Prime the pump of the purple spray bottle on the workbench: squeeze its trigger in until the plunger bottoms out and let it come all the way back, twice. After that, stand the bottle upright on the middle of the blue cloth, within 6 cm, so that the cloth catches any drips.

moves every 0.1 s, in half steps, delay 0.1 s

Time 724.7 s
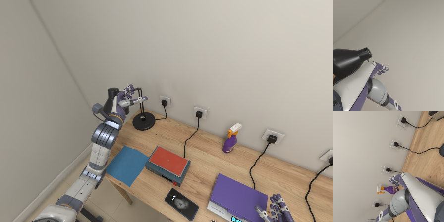C545 R578656290467482593586536537096t515488623i521606624m504606625r487607622l472604602e541697171 L464603382578493562562491422096t515512623i521394624m504394625r487393622l472396602e404678328

hold
R500496500 L500496500
R500484500e500484500 L500484500e500484500
R500468500e499466498 L500468500e499468498
R500454500e500454500 L500454500e500454500
R499446498e503454503 L499446498e504448505
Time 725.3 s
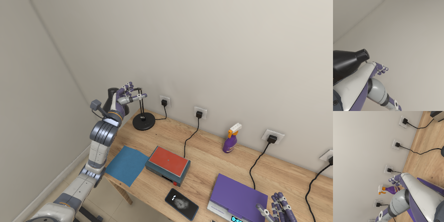C545 R578652290467482593586536537096t515488623i521606624m504606625r487607622l472604602e541694171 L464598382578493562562491422096t515512623i521394624m504394625r487393622l472396602e404674328

R500446500e504456505 L500446500e505448506
R500454500e501458502 L500454500e501454502
R501458502e500458500 L500458500e500458500
R500456500e500456500 L500456500e500456500
R500456500e500456500 L500456500e500456500
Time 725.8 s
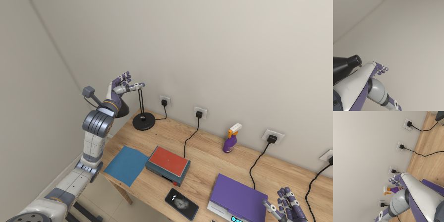C545 R578639290467482593586536537096t515488623i521606624m504606625r487607622l472604602e542683172 L464586382578493562562491422096t515512623i521394624m504394625r487393622l472396602e405662329

R500456500e500456500 L500456500e500456500
R500460500e499458498 L500460500e499460498
R500468500e496458495 L500468500e495466494
R500482500e493468494 L500482500e494478492
hold
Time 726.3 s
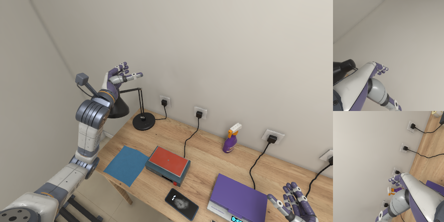C545 R578629290467483593586536537096t515488623i521606624m504606625r487607622l472604602e542671172 L464576382578493562562491422096t515512623i521394624m504394625r487393622l472396602e405651328

L500500500
hold
hold
R500500500
B500500502
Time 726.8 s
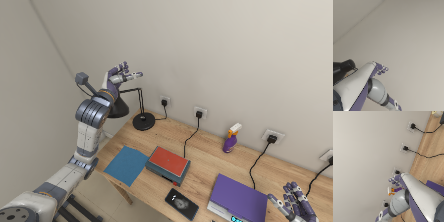C545 R578629290467482593586536537096t515488623i521606624m504606625r487607622l472604602e541670171 L464576382578493562562491422096t515512623i521394624m504394625r487393622l472396602e404650328

B500500512
B500500528
B500500545
B500500558
B500500565
